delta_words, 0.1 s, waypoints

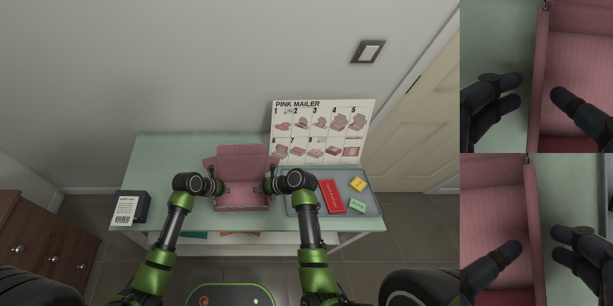R 150 833 387, 0 95 31, 100 0 2, 26, tips 0 -22 145, 12 21 146, -12 21 147. L -60 833 383, 0 95 31, 100 0 2, 25, tips 0 21 145, 12 -21 146, -12 -21 146. Base. Head 0 54. Camera 887, 0 82 57, 100 0 0

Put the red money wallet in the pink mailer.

R left 1 up 44 near 3 tipaway 0 open 1t500500500i500501500m500500500 L left 4 up 39 near 1 ccw 1 open 1t500501500i500499500m500500500 B500500500
